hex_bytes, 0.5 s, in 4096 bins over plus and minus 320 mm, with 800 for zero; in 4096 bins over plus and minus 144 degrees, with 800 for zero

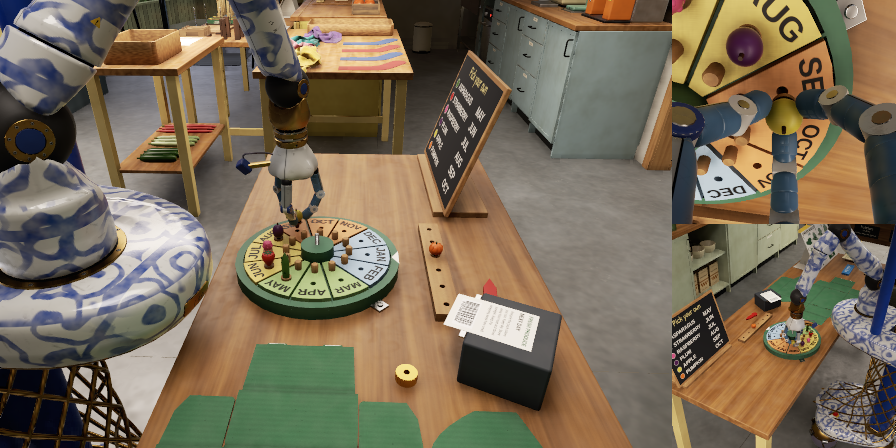R -79 460 840, 2 100 3, 25 -3 97, 19, tips 0 -18 146, 15 8 146, -14 9 146. Base. Camera 527, 0 50 87, 100 0 0

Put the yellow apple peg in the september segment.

8027F982F80E803800F91800800800800800800800800800800800800
